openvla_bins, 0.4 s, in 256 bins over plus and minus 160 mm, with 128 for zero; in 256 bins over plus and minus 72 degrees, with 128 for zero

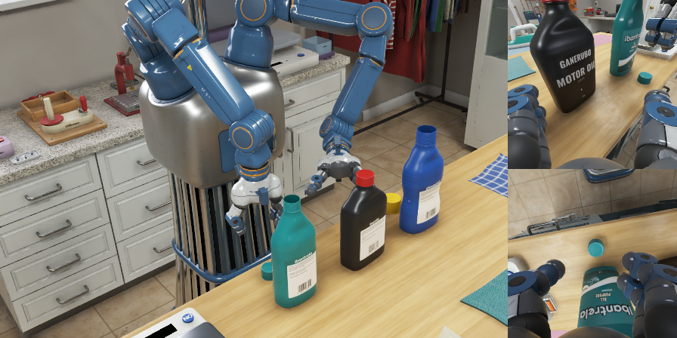R 10 112 1274, 7 87 50, 92 -25 31, 62, tips 0 -43 116, 15 42 117, -15 42 117. L 208 48 1414, -6 69 -73, -100 2 10, 115, tips 0 72 116, 15 -70 118, -15 -70 118. Camera 1765, -7 -87 -49

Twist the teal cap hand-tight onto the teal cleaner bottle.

135 171 147 127 110 118 138 128 128 128 128 128 128 128 128 128 128 128 128 128 128 128 255 128 128 128 128 128 128 128 128 128
